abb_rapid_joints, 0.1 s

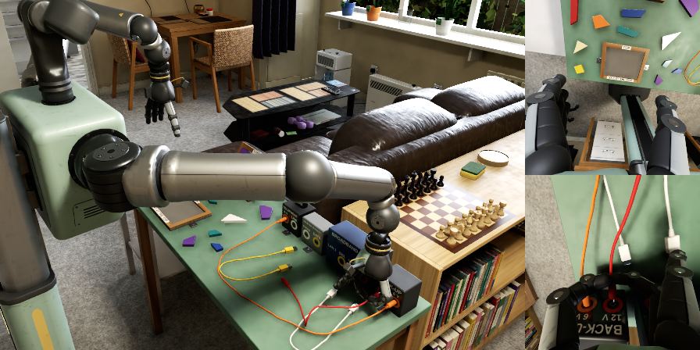R joints 98 47 -129 65 -70 17 22, 550 -497 37, -13 -7 -99, 5 100 -7, 0, tips 0 -11 129, 23 86 142, 0 6 131, -23 78 145. L joints 148 48 -130 128 -74 33 -108, 414 254 300, 0 0 -100, 0 -100 0, 126, tips 0 76 145, 23 -74 147, 0 -74 147, -23 -74 147. Torso joints 689. Base. Camera -177 -974 857, 55 68 -49, 78 -63 0
T_ROB_R: MoveAbsJ [98.0,47.2,-128.9,65.2,-70.2,17.1,21.5], vmax, fine, tool0;
T_ROB_R: g_MoveTo 0.0;
T_ROB_R: Set_thumb [0.0,-10.8,129.1];
T_ROB_R: Set_index [23.0,86.4,141.7];
T_ROB_R: Set_middle [0.0,6.3,131.1];
T_ROB_R: Set_ring [-23.0,77.7,144.9];
T_ROB_L: MoveAbsJ [148.3,47.5,-129.5,128.0,-73.6,32.9,-108.0], vmax, fine, tool0;
T_ROB_L: g_MoveTo 126.1;
T_ROB_L: Set_thumb [0.0,75.7,144.9];
T_ROB_L: Set_index [23.0,-74.0,146.6];
T_ROB_L: Set_middle [0.0,-74.0,146.6];
T_ROB_L: Set_ring [-23.0,-74.0,146.6];
Set_torso [689.2];
Set_base [0.0,0.0,0.0];

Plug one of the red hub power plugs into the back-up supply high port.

T_ROB_R: MoveAbsJ [97.7,46.3,-129.1,64.0,-70.9,17.8,21.5], vmax, fine, tool0;
T_ROB_R: Set_thumb [0.0,-2.1,123.9];
T_ROB_R: Set_index [23.0,88.4,140.2];
T_ROB_R: Set_middle [0.0,-7.8,121.9];
T_ROB_R: Set_ring [-23.0,77.8,144.9];
Set_base [0.0,0.1,0.0];
